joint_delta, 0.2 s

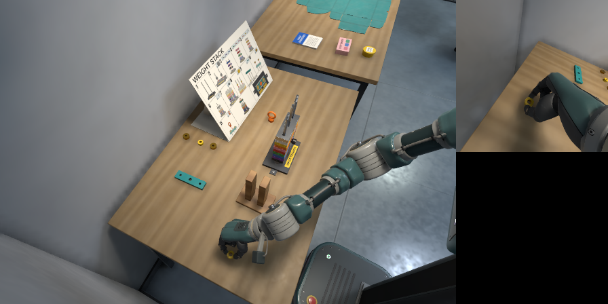R joints 28 2 -67 84 1 -60 73, 462 223 53, -4 34 -94, 99 11 0, 8, tips 15 30 124, 15 61 125, 6 44 64, -10 41 57, -22 41 52. Torso joints 765. Base. Camera 338 380 868, 32 -47 -82, -86 -52 -4

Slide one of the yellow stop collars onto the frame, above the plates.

R556584506597660500372492t501510497i502490497m500500499r500500499l500500500 B500500500
